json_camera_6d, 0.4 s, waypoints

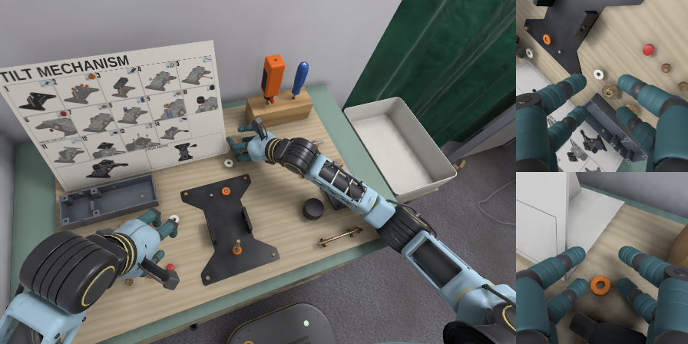R -56 -92 789, -69 -25 67, 64 -64 42, 30, tips 19 -23 131, 19 23 131, -19 23 131, -19 -23 131. L -188 126 516, 5 9 99, -52 86 -5, 29, tips 19 23 132, 19 -22 131, -19 -22 131, -19 23 131. Base. Camera 692, 11 -47 -87
{"right": {"position": [-0.056, -0.092, 0.789], "rotation": [-0.321, -0.727, -0.607, 0.644, -0.638, 0.423], "gripper": 0.030, "thumb": [0.019, -0.023, 0.131], "index": [0.019, 0.023, 0.131], "middle": [-0.019, 0.023, 0.131], "ring": [-0.019, -0.023, 0.131]}, "left": {"position": [-0.188, 0.126, 0.516], "rotation": [0.856, 0.510, -0.089, -0.515, 0.856, -0.051], "gripper": 0.029, "thumb": [0.019, 0.023, 0.132], "index": [0.019, -0.022, 0.131], "middle": [-0.019, -0.022, 0.131], "ring": [-0.019, 0.023, 0.131]}, "base": [0.000, 0.000, 0.000]}

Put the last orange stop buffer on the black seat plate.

{"right": {"position": [-0.056, -0.092, 0.789], "rotation": [-0.323, -0.728, -0.605, 0.644, -0.637, 0.424], "gripper": 0.020, "thumb": [0.019, -0.018, 0.131], "index": [0.019, 0.018, 0.131], "middle": [-0.019, 0.018, 0.131], "ring": [-0.019, -0.018, 0.131]}, "left": {"position": [-0.189, 0.126, 0.516], "rotation": [0.856, 0.509, -0.090, -0.515, 0.856, -0.051], "gripper": 0.029, "thumb": [0.019, 0.023, 0.131], "index": [0.019, -0.022, 0.131], "middle": [-0.019, -0.022, 0.131], "ring": [-0.019, 0.023, 0.131]}, "base": [0.000, 0.000, 0.000]}
